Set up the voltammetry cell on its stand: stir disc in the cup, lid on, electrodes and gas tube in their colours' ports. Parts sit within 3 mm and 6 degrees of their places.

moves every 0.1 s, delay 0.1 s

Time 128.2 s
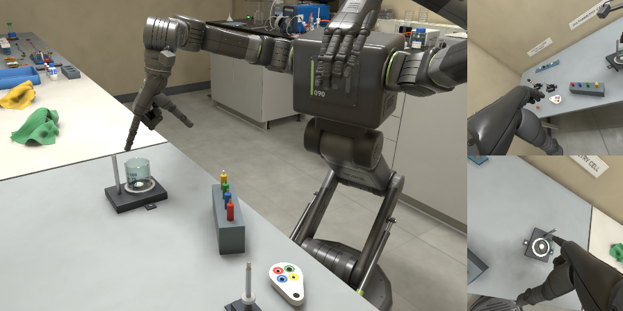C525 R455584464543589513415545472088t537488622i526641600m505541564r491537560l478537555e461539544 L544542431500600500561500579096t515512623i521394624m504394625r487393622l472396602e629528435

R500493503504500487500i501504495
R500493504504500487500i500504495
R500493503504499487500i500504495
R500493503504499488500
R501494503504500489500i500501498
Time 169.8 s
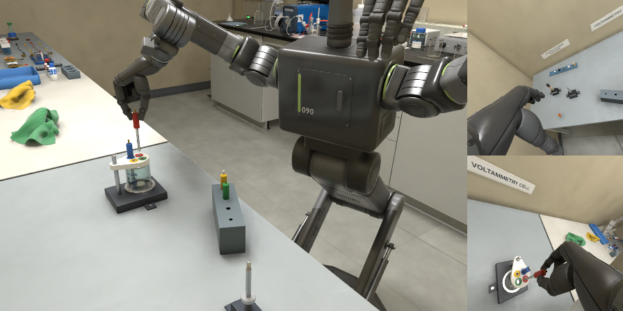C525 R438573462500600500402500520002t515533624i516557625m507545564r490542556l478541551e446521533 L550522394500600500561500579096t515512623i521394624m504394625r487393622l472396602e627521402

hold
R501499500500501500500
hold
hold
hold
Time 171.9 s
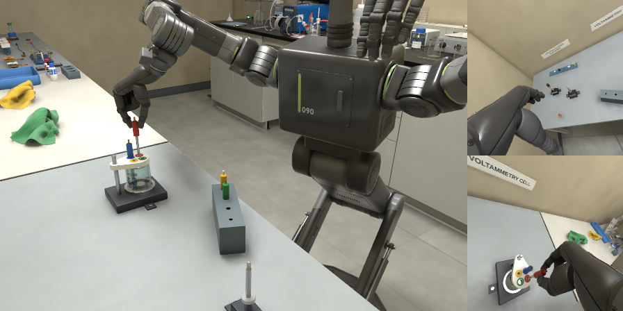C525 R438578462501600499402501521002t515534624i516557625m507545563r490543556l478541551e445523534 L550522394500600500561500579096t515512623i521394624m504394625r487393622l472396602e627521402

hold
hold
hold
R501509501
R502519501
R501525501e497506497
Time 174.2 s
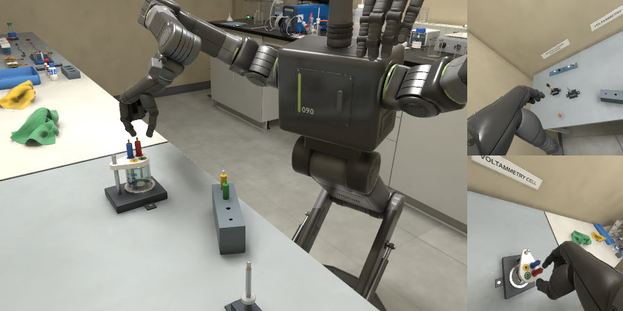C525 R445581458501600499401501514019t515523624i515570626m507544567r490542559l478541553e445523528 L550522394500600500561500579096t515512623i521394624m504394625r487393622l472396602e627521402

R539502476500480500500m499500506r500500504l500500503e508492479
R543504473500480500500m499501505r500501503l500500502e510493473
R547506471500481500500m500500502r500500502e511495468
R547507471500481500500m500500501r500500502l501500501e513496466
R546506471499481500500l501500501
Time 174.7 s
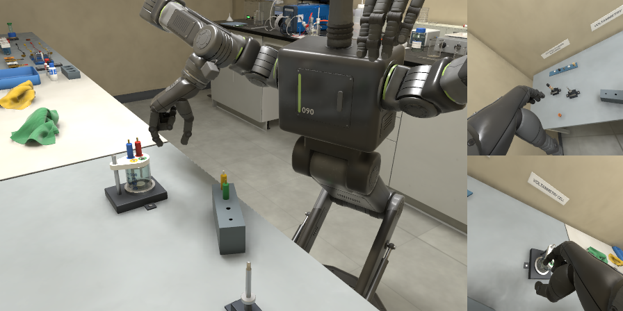C525 R464583446501600500401501484023t515521624i515574626m506543573r490541565l478540558e450520517 L550522393500600500561500579096t515512623i521394624m504394625r487393622l472396602e627521402

R543507474499481500500r500500501
R539508477500481500500
R534509480500482500500l500499501
R528511483499487500500
R522513487499492500500
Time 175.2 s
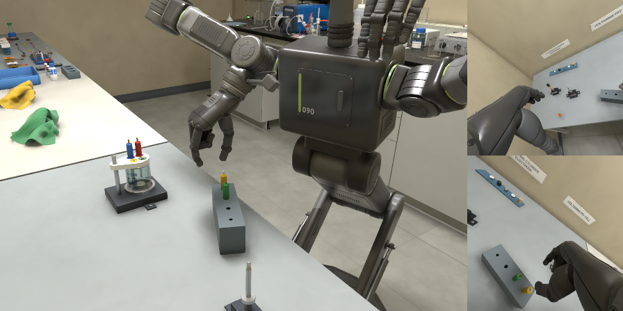C525 R486587432500600501413500452023t515521624i515574626m506543574r490541566l479539559e456520502 L550522393500600500561500579096t515512623i521394624m504394625r487393622l472396602e627521402

R512508493
R504502499
R500499502
hold
hold
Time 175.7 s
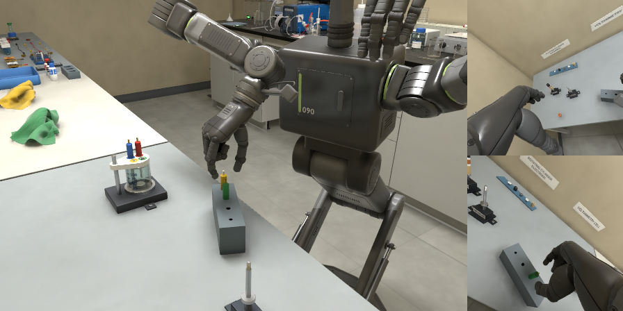C525 R492591428500600500416500445023t515521624i515574626m506543574r490541566l479539560e459522497 L550522393500600500561500579096t515512623i521394624m504394625r487393622l472396602e627521402

hold
hold
R499499502
hold
hold
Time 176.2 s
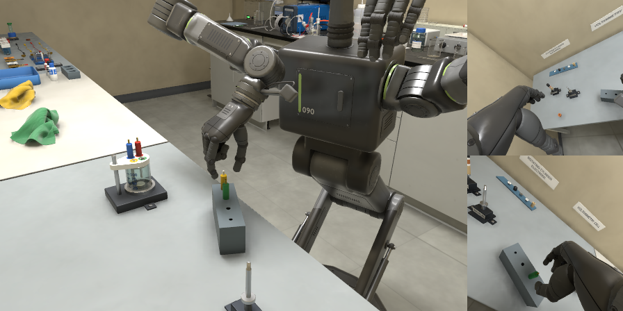C525 R491591429500600500416500446023t515521624i515574626m506543574r490541566l479539560e459522497 L550522393500600500561500579096t515512623i521394624m504394625r487393622l472396602e627521402

R499499501
hold
hold
R500508501t500504501i500495500
R500518501
R500522501t500504500i500494500e499509493
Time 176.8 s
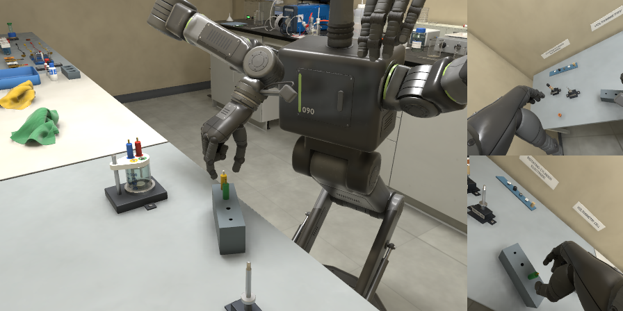C525 R491593428500600500416500445020t515523625i515571626m506543574r490541566l479539560e458524496 L550522393500600500561500579096t515512623i521394624m504394625r487393622l472396602e627521402

R500519501t500506500i500494500e501505494
R500511501i500494500e501503496
Rt500505500i500494500
Rt500505500i500494500
Rt500505500i500494500
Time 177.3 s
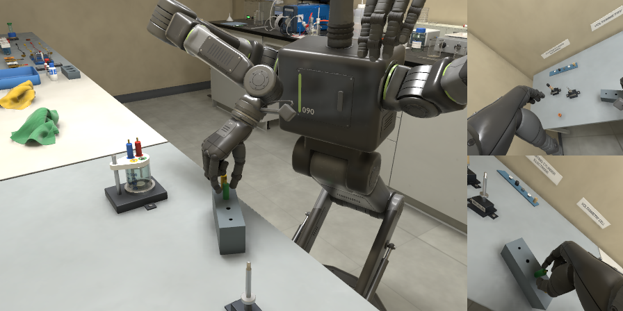C525 R491600428500600500416500446008t515530625i516562626m506543574r490541566l479539560e458525494 L550522393500600500561500579096t515512623i521394624m504394625r487393622l472396602e627521402

Rt500505500i501494500
Ri500496500
Rt500506498i501493498l500501499
R500499502t501511496i502488495m500500497r500500497l501501498
Rt502515495i503485494l501500497
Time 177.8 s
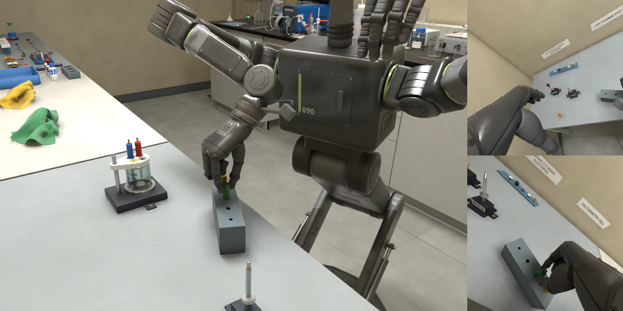C525 R491600428500600500416500446003t515533625i516558626m506543574r490541566l478539559e458525494 L550522393500600500561500579096t515512623i521394624m504394625r487393622l472396602e627521402

Rt502515495m500500497r500500497l501500497
Rm500500497r500500497
Rm500500497r500500497l501500498
Rm500500497r500500497l500500498
R500492501
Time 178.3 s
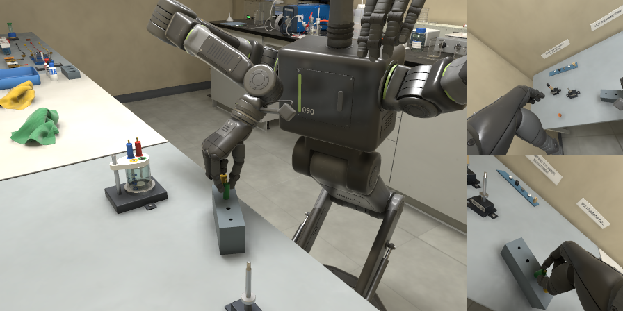C525 R491600428500600500416500446002t515534624i517557626m506544569r490540561l479539555e458525494 L550522393500600500561500579096t515512623i521394624m504394625r487393622l472396602e627521402

R500479501m500500497r500501497l500500498
R500466501
R500460502m500500497r500501498l500501498
R494459505
R482463512m500501498r499501498
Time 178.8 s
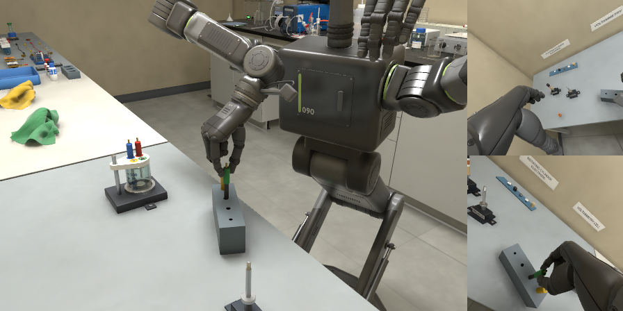C525 R491589428500600500416500446002t515534624i517557626m506544565r490541558l479540552e459520498 L550522393500600500561500579096t515512623i521394624m504394625r487393622l472396602e627521402

R469471519
R460479525t502514495r499501499l500501499
R455486528e479504547
R453489529
R453490529
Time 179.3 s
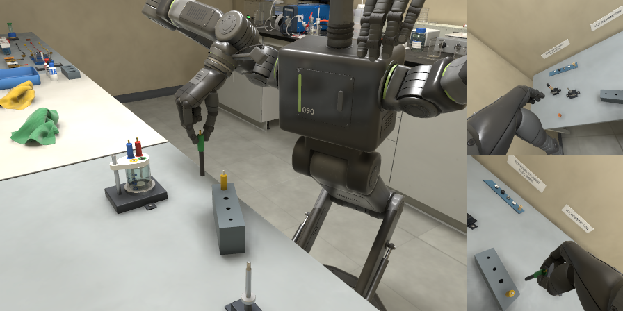C525 R473575439500600500416500446002t515534624i517557626m506545563r489542556l478541551e449519522 L550522393500600500561500579096t515512623i521394624m504394625r487393622l472396602e627521402

R454491529
R454492529
R454493529e491516543
R459497526e494515536
R468502520e496514527
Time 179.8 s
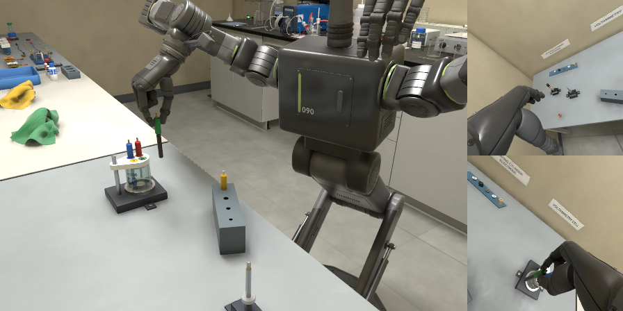C525 R448571453500600500416500445002t515534624i517557626m506545563r489542556l478541551e442528544 L550522394500600500561500579096t515512623i521394624m504394625r487393622l472396602e627521402

R481506512
R493503505
hold
Rt503514496r500501500
hold
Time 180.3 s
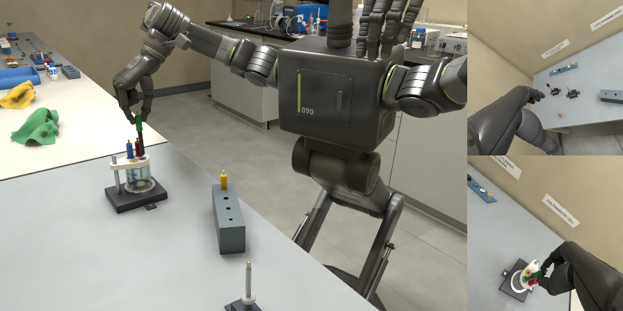C525 R441573457500600500416500445002t515534624i517557626m506545563r489542556l478541551e442531548 L550522394500600500561500579096t515512623i521394624m504394625r487393622l472396602e627521402

hold
R500499501
R500500501
R500502501499500501500
R500504501
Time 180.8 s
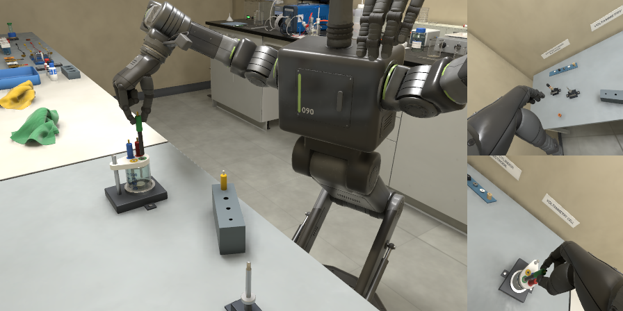C525 R441573457500600500416500446002t516534624i517557626m506545563r490543556l478541551e442531548 L550522394500600500561500579096t515512623i521394624m504394625r487393622l472396602e627521402

R501505501
R501505500
R500504500
R500504501
R501505501
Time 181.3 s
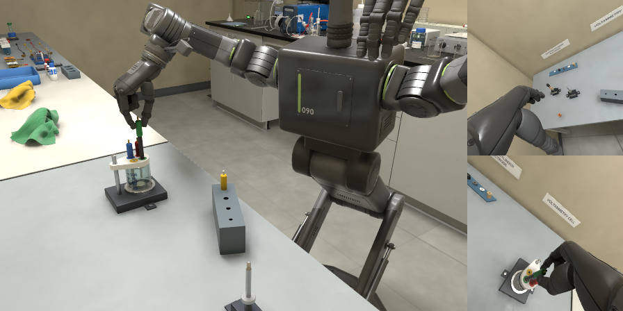C525 R441576457499600499416499445002t516534624i517557626m506545563r490543556l478541551e441532548 L550522394500600500561500579096t515512623i521394624m504394625r487393622l472396602e627521402

R501504501
hold
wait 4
R502498500
hold
hold
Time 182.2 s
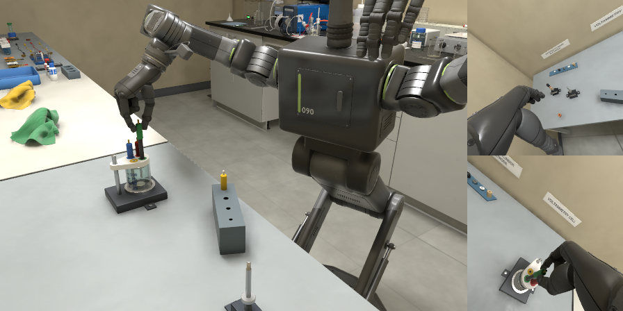C525 R441577457499600499416499446002t516534624i517557626m506545563r490543556l478541551e441533548 L550522394500600500561500579096t515512623i521394624m504394625r487393622l472396602e627521402

hold
R501510501
R501520501
R500526501
R500524501
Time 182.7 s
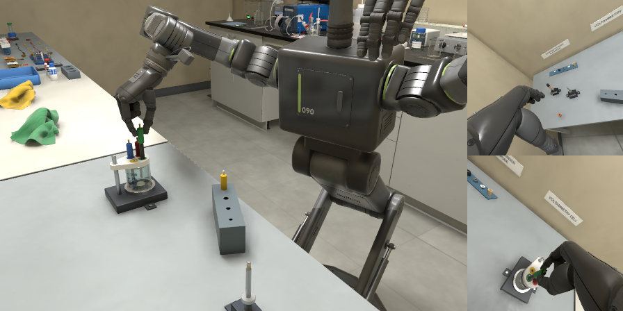C525 R441581457499600499416499446002t516534624i517557626m506545563r490543556l478541551e440534548 L550522394500600500561500579096t515512623i521394624m504394625r487393622l472396602e627521402

R501519501
R501512501
R501505500
Re501496500
hold
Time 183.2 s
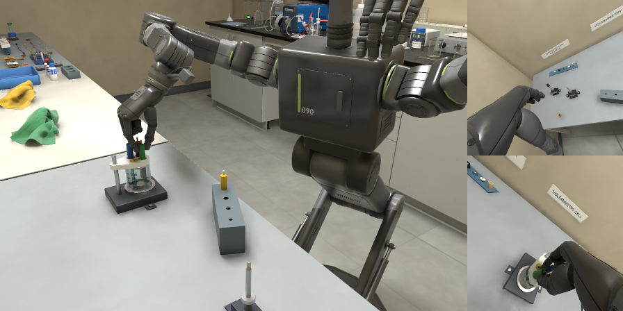C525 R441590457499600499416499445002t516534624i517557626m506545563r490543556l478541551e439537547 L550522394500600500561500579096t515512623i521394624m504394625r487393622l472396602e627521402

hold
hold
Rt501507498i500493498
R500500501t501500500i500499500
Rt500499500i500501500
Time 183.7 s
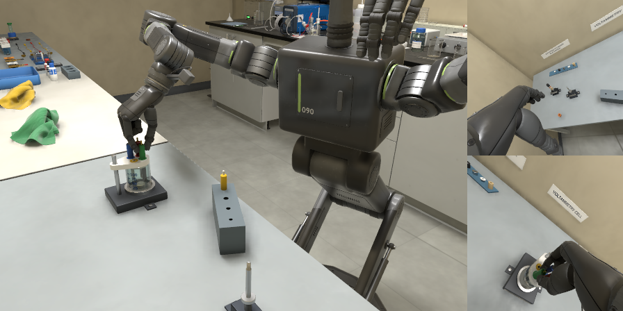C525 R441590457499600499416499446002t516534624i516558626m506545563r490543556l478541551e439537547 L550522394500600500561500579096t515512623i521394624m504394625r487393622l472396602e627521402

R501497501t500498500i501501500
R501488501t500498500i500502500
R503478500t500498500i500503500
R511475496t500493500i499509500m500500502r500498503l500500502
R523480491t500489500i499513500m500499507r500499503l500499503
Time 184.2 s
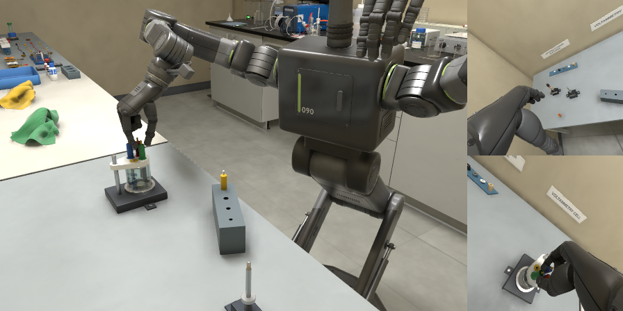C525 R441586457499600499416499445007t516531625i517560626m506545563r490543556l478541551e440535548 L550522394500600500561500579096t515512623i521394624m504394625r487393622l472396602e627521402

R535489486t499491500m500500505r500498506l501498506
R544498483m500500503r500500504
R548504482501500500500m500500505r500500502l500500503e508482460
R549506481r500500502l500500502e511481457
R548507482m500500504r500500502e513484456
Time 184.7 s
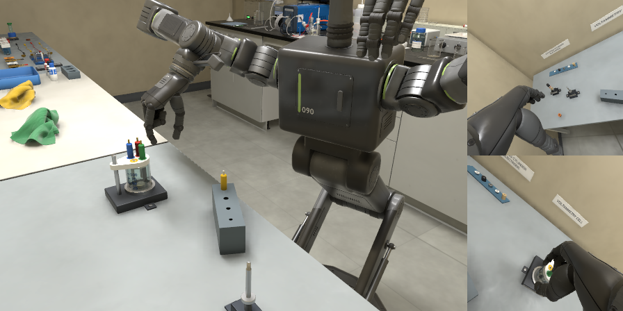C525 R459582450499600499416499446024t515520625i516573626m506544570r490541562l478539557e443527534 L550522394500600500561500579096t515512623i521394624m504394625r487393622l472396602e627521402

R549509482500500499500i499500499r500500502e515488454
R547510482r500500502l501500501e517491454
R544512483l501500501e519494455
R534513487r500499501e516498464
R524513492r500499501e512501474
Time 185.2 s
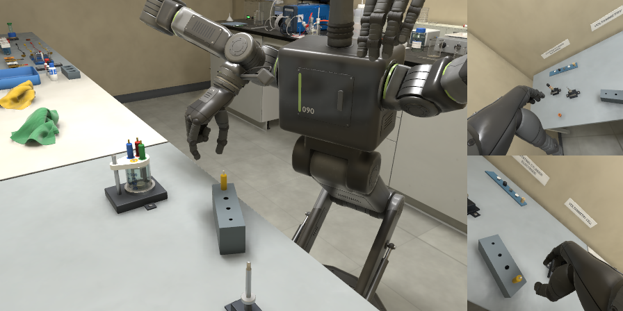C525 R484587441499600500416499446024t515520625i515573625m506544574r490541565l479539559e451521510 L550522393500600500561500579096t515512623i521394624m504394625r487393622l472396602e627521402

R511508497
R503503500
hold
hold
R500499502
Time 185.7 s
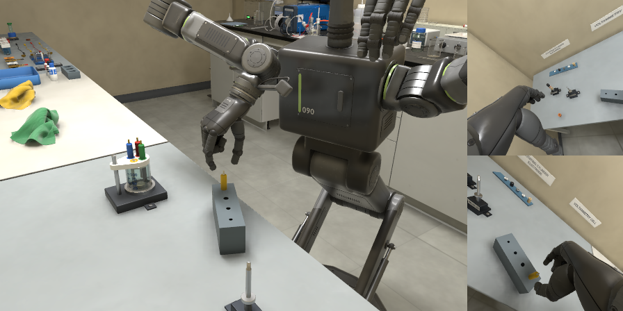C525 R490591438500600500416500446024t515520625i515573625m506544574r490540566l479539559e455521503 L550522393500600500561500579096t515512623i521394624m504394625r487393622l472396602e627521402

R500504502t500506500i500496500
R500513502
R500519502t500506500i500496500
R500520501t500505500i500496500
R500515501t500505500i500496500
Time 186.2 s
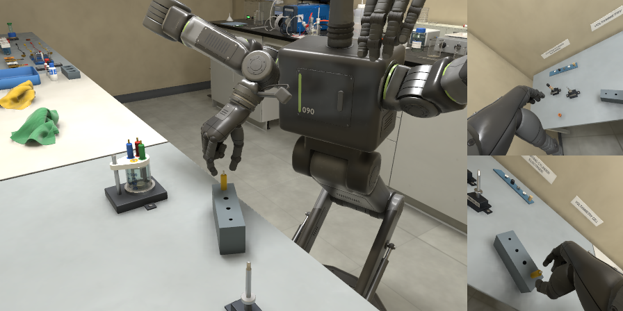C525 R490597439500600500416500446016t515526625i515570625m506544574r490540566l479539559e454525501 L550522393500600500561500579096t515512623i521394624m504394625r487393622l472396602e627521402

Rt500505500i500496500
R500500502500500500500t500505500i500496500
Rt500505500i500496500
Rt500505500i500495500
Rt500505500i501495500
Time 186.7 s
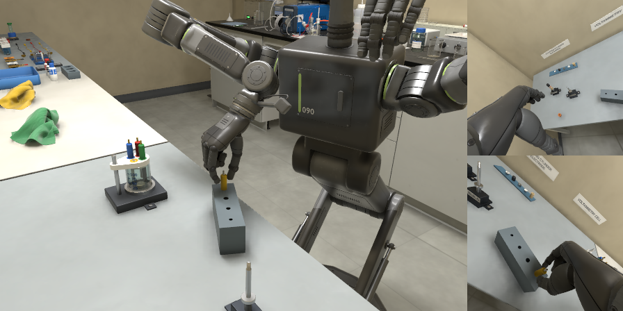C525 R490600439500600500416500446005t515534625i515564625m506544574r490540566l479539559e454526500 L550522393500600500561500579096t515512623i521394624m504394625r487393622l472396602e627521402

Rt500505500i501495500
Rt500503499i500497499
Rt501508497i501492497m500500498r500500498l500500499
Rt501514494i502487495m500500497r500500497l500500497
Rt501515494i502487495m500500497r500500497l501500497
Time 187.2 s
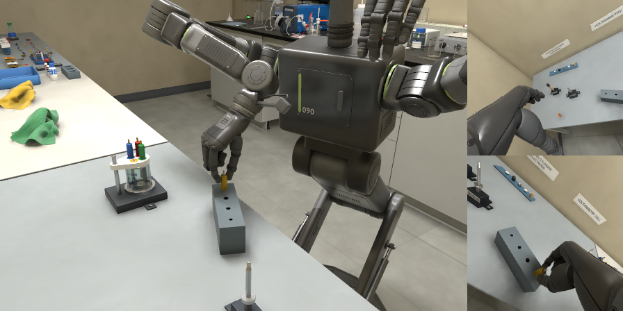C525 R490600439500600500416500446001t515536625i516560625m506544573r490540565l479539559e454526500 L550522393500600500561500579096t515512623i521394624m504394625r487393622l472396602e627521402

R500499501i502487496m500500497r500500497
Rm500500497r500500497l501501498
R500497501m500500497l500500498
R500486501i502486495m500500497r500500497l500500498
R500472501t501513496m500500497l500500498
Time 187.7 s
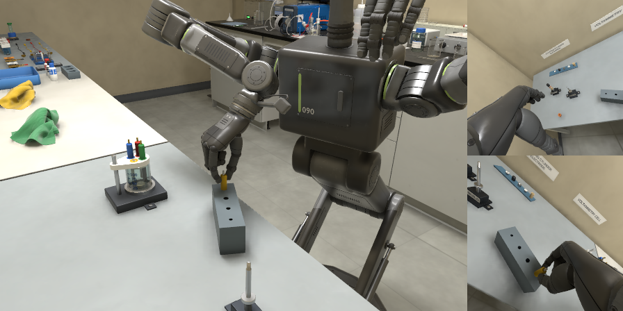C525 R490600438500600500416500446000t515537624i516561625m506544569r490540561l479540555e454526500 L550522393500600500561500579096t515512623i521394624m504394625r487393622l472396602e627521402

R500461502m500500497r500501497l500501498
R500456502
R499451502500504500500t502514495m500500497r500501498l500501498e508478514
R497448502500508500500e512476512
R492446504500512500500e511477513
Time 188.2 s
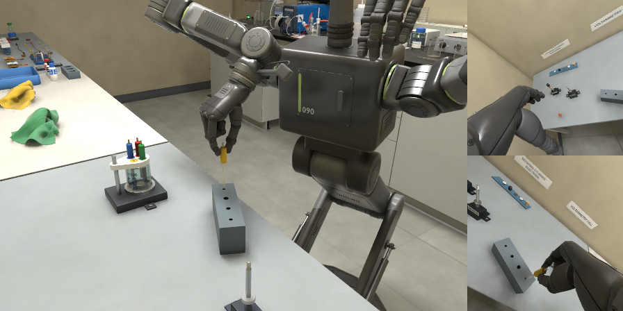C525 R490581439500600500415500447000t515537624i516560625m507544564r490541557l478541552e456517506 L550522393500600500561500579096t515512623i521394624m504394625r487393622l472396602e627521402

R484448506500514500500m500501499r500501499l500501499e509481514
R472453510500516500500
R462463513500516500500e503487523
R454474516500516500500r499501500e500489527
R449484518500515500500e495497525
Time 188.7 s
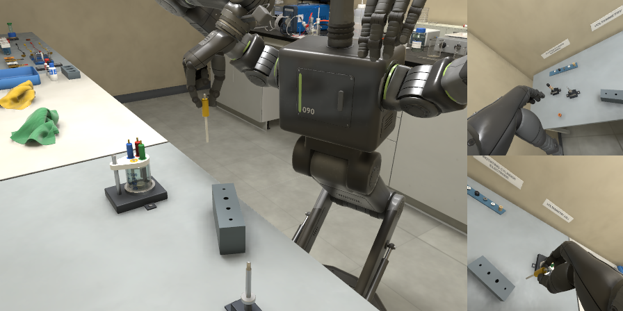C525 R479556442500600500405500470001t515537624i516560625m507545562r490542556l478542551e459508516 L550522393500600500561500579096t515512623i521394624m504394625r487393622l472396602e627521402

R447493519500514500500e489506522
R447501518500514500500e486511519
R448509517500515501500e486513515
R451517517500516501500e487514511
R458529514500516501500e487516507
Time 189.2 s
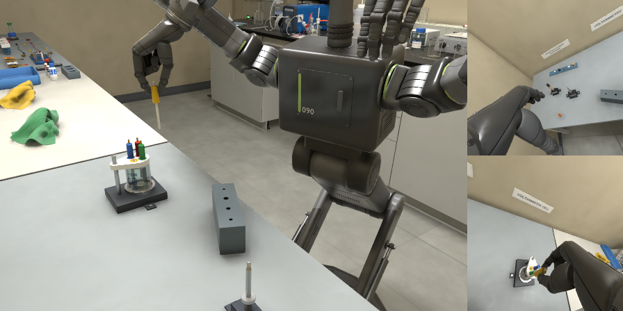C525 R452554450501600500400501496001t515537624i516560625m507545562r490543556l478542551e454511527 L550522394500600500561500579096t515512623i521394624m504394625r487393622l472396602e627521402

R467538511500515500500e487517502
R481538507500512500500
R492531504500508501500
R499517502500504501500
R501505501
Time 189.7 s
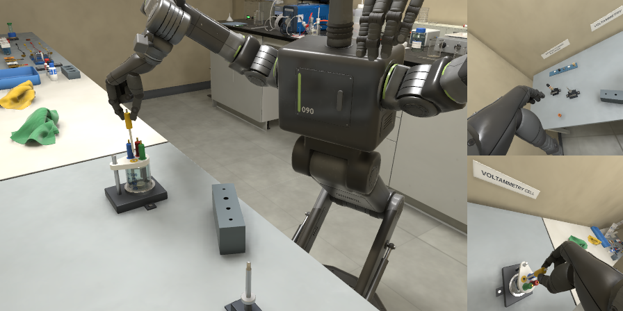C525 R437571454500600500402500519001t515537624i516560625m507545562r490543556l478542551e448519527 L550522393500600500561500579096t515512623i521394624m504394625r487393622l472396602e627521402

hold
hold
hold
R501500501500500501500
R503502501500500502500
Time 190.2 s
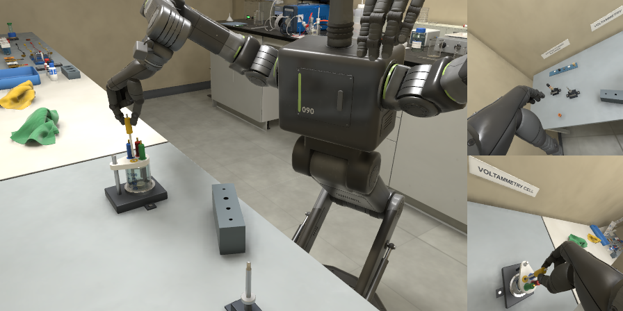C525 R437573454500600500402500521001t515537624i516560625m507545562r490543556l478542551e448519527 L550522393500600500561500579096t515512623i521394624m504394625r487393622l472396602e627521402

R503503501500500503500
R502504501
R501505501
R500505501
R500505501
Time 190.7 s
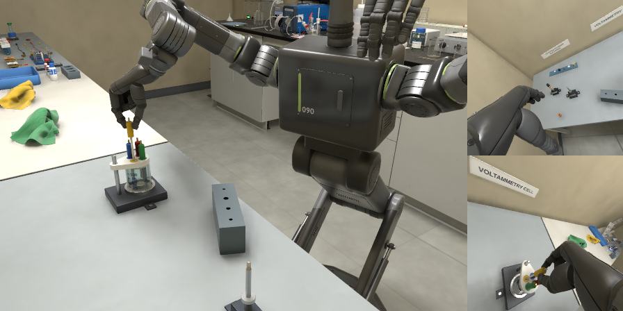C525 R438575454497600500402497520001t515537624i516560625m507545562r490543556l478542551e448519526 L550522393500600500561500579096t515512623i521394624m504394625r487393622l472396602e627521402

R500505502
R501504502
hold
hold
hold
R500508501
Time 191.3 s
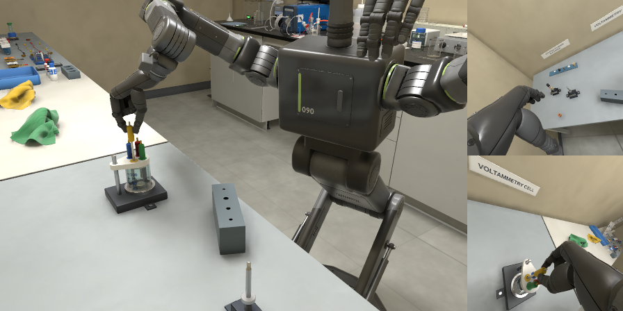C525 R438578454497600500402497521001t515537624i516560625m507545562r490543556l478542551e447520526 L550522394500600500561500579096t515512623i521394624m504394625r487393622l472396602e627521402

R500519501
R500525501
R501524501
R500518501
R501512501
